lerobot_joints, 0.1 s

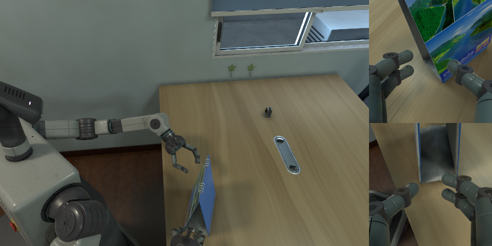R joints -46 21 67 133 -89 76 -133, 307 -461 149, 60 27 -75, 36 -93 -6, 30, tips 0 -24 146, 12 23 147, -12 23 147. L joints 63 -4 -55 70 -103 60 -151, 523 -298 176, -5 -83 -55, -95 21 -23, 46, tips 0 32 145, 12 -31 147, -12 -31 147. Torso joints 191. Camera 64 -637 1059, 53 43 -73, 63 -78 0
{"right_j1.pos": -45.9, "right_j2.pos": 21.4, "right_j3.pos": 67.3, "right_j4.pos": 132.8, "right_j5.pos": -88.6, "right_j6.pos": 75.6, "right_j7.pos": -133.2, "right_grip.pos": 24, "right_thumb_x.pos": 0.0, "right_thumb_y.pos": -24.4, "right_thumb_z.pos": 145.5, "right_index_x.pos": 11.5, "right_index_y.pos": 23.0, "right_index_z.pos": 146.5, "right_middle_x.pos": -11.5, "right_middle_y.pos": 23.0, "right_middle_z.pos": 146.5, "left_j1.pos": 62.8, "left_j2.pos": -3.9, "left_j3.pos": -55.0, "left_j4.pos": 69.7, "left_j5.pos": -103.1, "left_j6.pos": 59.9, "left_j7.pos": -150.9, "left_grip.pos": 36, "left_thumb_x.pos": 0.0, "left_thumb_y.pos": 32.0, "left_thumb_z.pos": 145.4, "left_index_x.pos": 11.5, "left_index_y.pos": -31.0, "left_index_z.pos": 146.8, "left_middle_x.pos": -11.5, "left_middle_y.pos": -31.0, "left_middle_z.pos": 146.8, "t1.pos": 190.8}

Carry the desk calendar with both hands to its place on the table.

{"right_j1.pos": -46.1, "right_j2.pos": 20.4, "right_j3.pos": 65.6, "right_j4.pos": 135.7, "right_j5.pos": -91.3, "right_j6.pos": 73.9, "right_j7.pos": -129.8, "right_grip.pos": 24, "right_thumb_x.pos": 0.0, "right_thumb_y.pos": -24.3, "right_thumb_z.pos": 145.6, "right_index_x.pos": 11.5, "right_index_y.pos": 22.5, "right_index_z.pos": 146.9, "right_middle_x.pos": -11.5, "right_middle_y.pos": 22.5, "right_middle_z.pos": 146.9, "left_j1.pos": 62.9, "left_j2.pos": -6.0, "left_j3.pos": -55.4, "left_j4.pos": 66.3, "left_j5.pos": -102.5, "left_j6.pos": 59.4, "left_j7.pos": -153.3, "left_grip.pos": 36, "left_thumb_x.pos": 0.0, "left_thumb_y.pos": 31.9, "left_thumb_z.pos": 146.1, "left_index_x.pos": 11.5, "left_index_y.pos": -30.8, "left_index_z.pos": 147.0, "left_middle_x.pos": -11.5, "left_middle_y.pos": -30.8, "left_middle_z.pos": 147.0, "t1.pos": 190.7}
